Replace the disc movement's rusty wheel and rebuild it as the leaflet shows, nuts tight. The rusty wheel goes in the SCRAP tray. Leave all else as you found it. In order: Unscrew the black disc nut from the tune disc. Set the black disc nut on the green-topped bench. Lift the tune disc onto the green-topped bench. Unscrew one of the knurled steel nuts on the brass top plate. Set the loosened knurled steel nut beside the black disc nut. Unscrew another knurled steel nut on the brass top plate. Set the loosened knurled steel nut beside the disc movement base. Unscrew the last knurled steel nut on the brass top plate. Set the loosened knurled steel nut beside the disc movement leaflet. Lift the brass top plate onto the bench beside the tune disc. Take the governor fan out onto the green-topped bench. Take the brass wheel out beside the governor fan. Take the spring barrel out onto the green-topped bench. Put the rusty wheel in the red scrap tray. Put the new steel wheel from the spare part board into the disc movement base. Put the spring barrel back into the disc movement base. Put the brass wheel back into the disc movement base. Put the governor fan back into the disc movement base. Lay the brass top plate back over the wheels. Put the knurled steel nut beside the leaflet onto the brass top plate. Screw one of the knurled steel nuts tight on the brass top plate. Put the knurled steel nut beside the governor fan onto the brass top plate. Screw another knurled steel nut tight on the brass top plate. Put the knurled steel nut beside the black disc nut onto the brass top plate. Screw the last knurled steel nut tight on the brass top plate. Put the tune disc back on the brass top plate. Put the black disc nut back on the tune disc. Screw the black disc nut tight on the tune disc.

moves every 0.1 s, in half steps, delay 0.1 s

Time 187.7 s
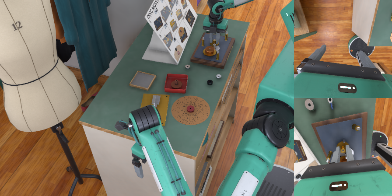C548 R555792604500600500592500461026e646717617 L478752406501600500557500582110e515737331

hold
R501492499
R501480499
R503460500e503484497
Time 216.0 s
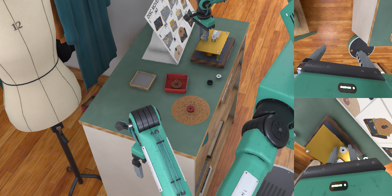C548 R541785604500600500447500585031e630703613 L478752406501600500557500582110e515737331

R503496500500412500500
R503498500500394500500e497510503
R501500501500392500500
R503500500499390501500
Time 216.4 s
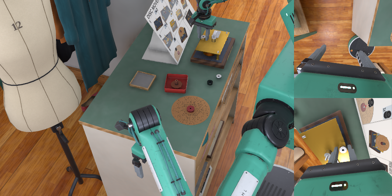C548 R541785604500600500411500546031e630705613 L478752406501600500557500582110e515737331

R503500500499392501500e500510503
R503498500500392500500
R501496499500390500500
R503498500499390501500
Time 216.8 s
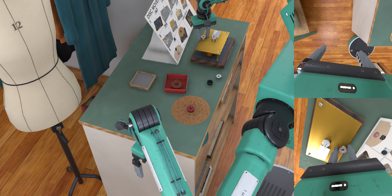C548 R541785604500600500406500465031e631707614 L478752406501600500557500582110e515737331

R503500500499392501500e503510503
R503500500499392501500
R503498500499392501500
R503498500499390501500e499508501
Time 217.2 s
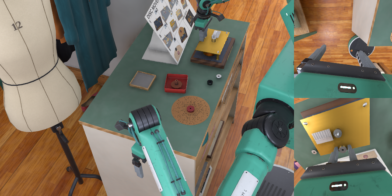C548 R541785604500600500464500407031e632710615 L478752406501600500557500582110e515737331

R501498501500390500500
R500498500501392501500
R501500499499392501500e499508501
R504500499499392501500
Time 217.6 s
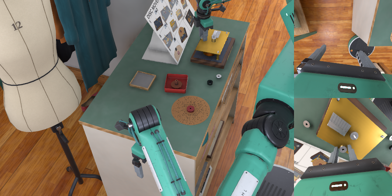C548 R541785604500600500545500411031e632712615 L478752406501600500557500582110e515737331

R503498500499392501500
R503498500500390500500e496508501
R503498500500390500500
R503500500500390500500
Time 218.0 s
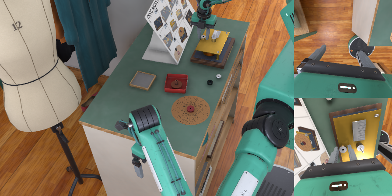C548 R541785604500600500596500473031e633714616 L478752406501600500557500582110e515737331

R503500500500392500500e494504500
R501498499499392501500
R501498499499390501500
R503500500500390500500e496508501
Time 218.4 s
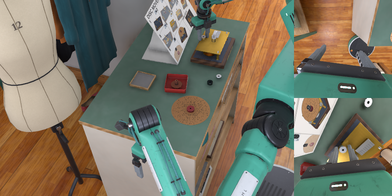C548 R541785604500600500585500553031e633715616 L478752406501600500557500582110e515737331

R503498500500400500500
R503498500500438500500
R501500501500478500500
hold
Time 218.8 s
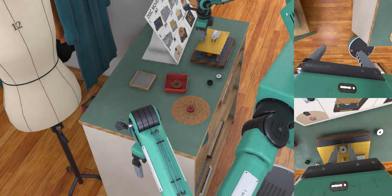C548 R541785604500600500532500595031e633717616 L478752406501600500557500582110e515737331

R503498500500500500469
hold
hold
hold
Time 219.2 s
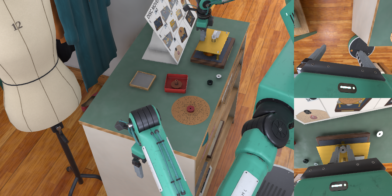C548 R541785604500600500531500595023e633717616 L478752406501600500557500582110e515737331

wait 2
R501498499500546500500
R501498499500594500500e494488497
R501498499500610500500
R503498500501608499500
